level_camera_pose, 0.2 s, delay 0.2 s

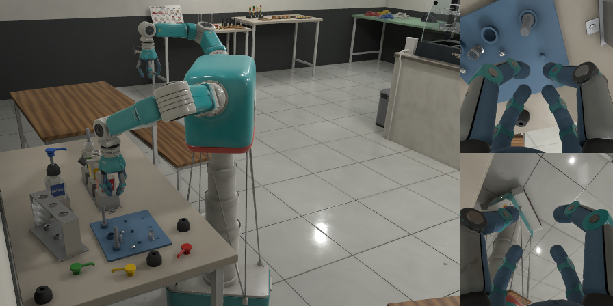R -378 528 2191, 1 100 0, 96 -1 28, 49, tips 0 -31 123, 31 0 123, 0 31 123, -31 0 123. L -355 693 1303, 1 100 -1, -81 1 59, 22, tips 0 18 123, 18 0 123, 0 -17 123, -17 0 123. Base. Camera 825, 1 39 92, 100 -2 0
R406632798501600500596499528049t500500500i500500500m500500500r500500500 L411673576501600499419501559022t500500500i500500500m500500500r500500500 B500500500

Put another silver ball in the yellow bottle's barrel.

R405632798501600500596499528049m500499500r501500500 L419683562500600499412501548022
